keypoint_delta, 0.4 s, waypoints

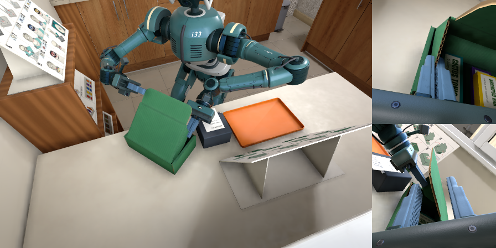R -180 515 577, 84 0 -54, -35 -77 -54, 36. L -20 609 442, -48 41 -78, -87 -8 49, 2. Base. Camera 717, -3 78 63, 100 4 0

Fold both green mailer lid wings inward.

R501500500487472479512527518 L500502500466497518536503480
